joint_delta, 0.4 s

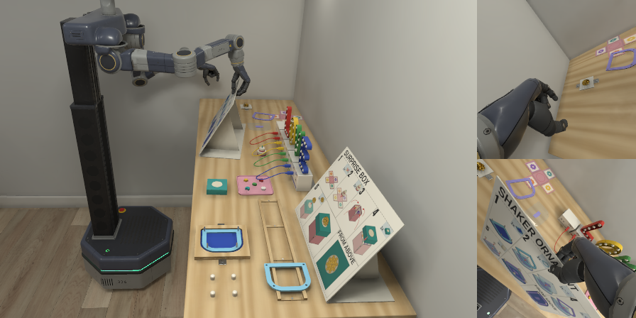R joints 9 92 -80 52 79 -89 32, 589 -44 1109, -43 -8 -90, 88 16 -44, 0, tips 17 45 123, 21 58 125, 4 54 125, -12 50 120, -28 54 110. L joints 90 37 -78 111 13 -66 31, 488 423 1020, 26 13 -96, -85 -44 -29, 30, tips 15 -16 124, 15 -78 125, 7 -44 74, -10 -40 66, -21 -39 60. Torso joints 673. Base. Camera 483 -1742 1667, 7 88 -47, 100 -6 4

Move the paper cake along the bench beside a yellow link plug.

R498500499497499499499502t500497501i499504500m500505500r500504500l500504500 L500500500500500500500501t500500500i500500500m500500500r500500500l499500500 B500500500
